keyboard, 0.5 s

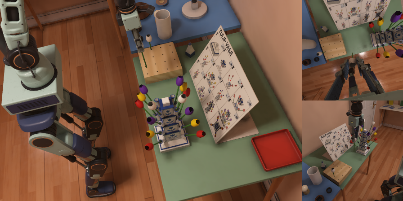R -168 931 914, 7 100 -2, 20 -4 -98, 27. Base. Camera 1212, -11 82 56, 99 13 0

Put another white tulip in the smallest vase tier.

> d14 r69 s101 k4 l5 x5
